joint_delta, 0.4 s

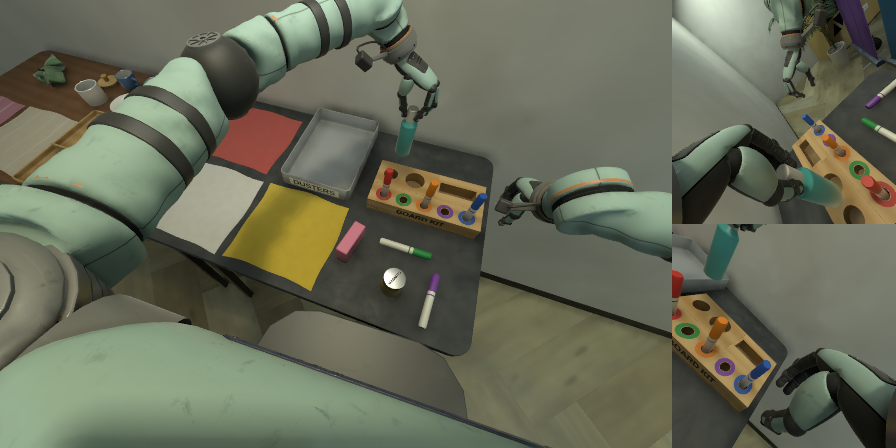R joints 62 68 -72 125 63 -83 109, 453 -204 184, 0 5 -100, 100 -7 0, 30, tips 12 18 105, 17 61 105, 3 61 105. L joints 86 25 -66 45 139 -84 -37, 585 15 264, -1 0 -100, 2 100 0, 13, tips 12 -25 105, 18 -50 106, 3 -52 105. Torso joints 326. Base. Head 17 57. Camera 85 19 639, 47 16 -87, 29 -96 -2

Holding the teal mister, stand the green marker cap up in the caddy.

R499372451518478358652499t500500500m500499500 L473443511378489498409487t503481494i499513495m501506498 B500500500
